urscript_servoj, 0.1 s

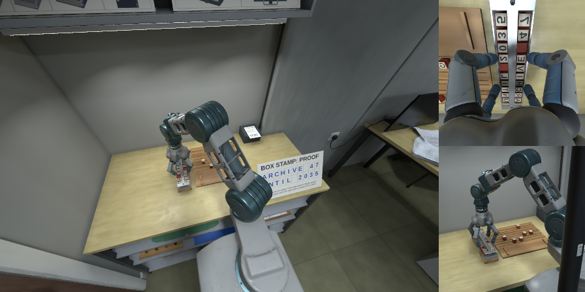R joints 2 -34 34 97 0 49 -14, 581 218 65, 0 0 -100, 69 72 0, 83, tips 0 -50 157, 52 0 157, 0 52 157, -51 0 157. Torso joints 578. Base. Camera 19 143 753, 68 -17 -71, -24 -97 0
servoj([0.0268, -0.5870, 0.5990, 1.6846, -0.0005, 0.8529, -0.2451])
rq_move(123)
set_thumb([0.000, -0.050, 0.157])
set_index([0.052, 0.000, 0.157])
set_middle([0.000, 0.052, 0.157])
set_ring([-0.051, 0.000, 0.157])
set_torso([0.578])
set_base([0.000, 0.000, 0.0000])

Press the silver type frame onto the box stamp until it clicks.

servoj([0.0271, -0.5875, 0.6007, 1.6864, -0.0005, 0.8480, -0.2434])
rq_move(147)
set_thumb([0.000, -0.031, 0.152])
set_index([0.020, 0.000, 0.149])
set_middle([0.001, 0.021, 0.148])
set_ring([-0.021, 0.000, 0.149])
